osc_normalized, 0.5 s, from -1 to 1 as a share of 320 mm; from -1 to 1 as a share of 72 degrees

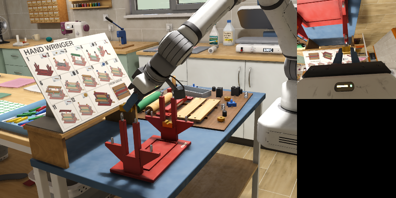R 413 574 234, 67 5 -74, -8 100 0, 25. Base. Camera -148 1259 528, 56 -77 -30, -82 -57 -6

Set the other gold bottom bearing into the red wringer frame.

[-0.004, 0.008, -0.059, 0.000, 0.000, 0.000, 1.00, 0.000, 0.000, 0.000]
